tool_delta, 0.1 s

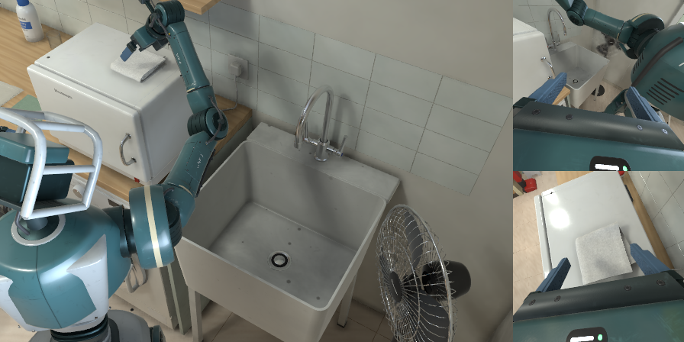R -318 842 1270, -53 75 40, 60 0 80, 110. L -551 905 882, 95 32 -5, -6 5 -100, 110. Camera 1613, 1 73 68, 100 -2 0

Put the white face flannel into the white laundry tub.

R503500503501500499500 L500500500
